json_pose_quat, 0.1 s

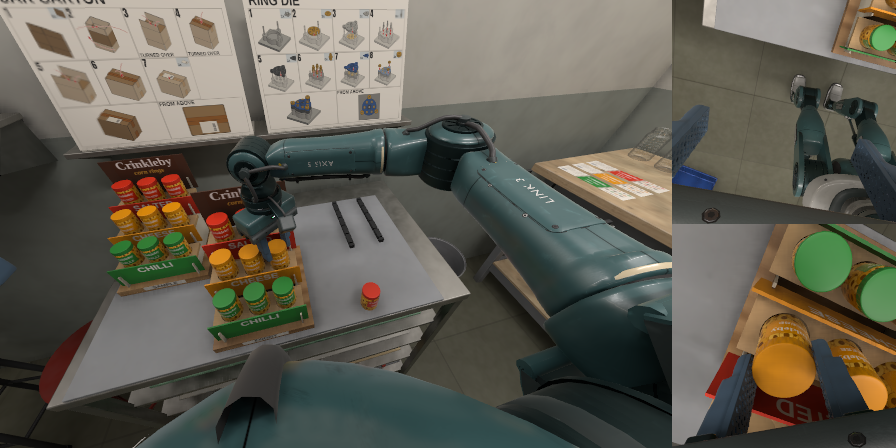R 459 19 177, 0 0 -100, -60 80 0, 43. L 296 294 394, 0 0 -100, 0 -100 0, 110. Base. Head -15 43. Camera 109 -22 553, 71 -19 -68, -26 -96 0
{"right": {"position": [0.459, 0.019, 0.177], "rotation": [0.001, -0.318, 0.948, -0.002], "gripper": 0.043}, "left": {"position": [0.296, 0.294, 0.394], "rotation": [0.000, 1.000, 0.000, 0.000], "gripper": 0.110}, "base": [0.000, 0.000, 0.000], "head": [-0.265, 0.749]}

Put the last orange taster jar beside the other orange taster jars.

{"right": {"gripper": 0.058}}
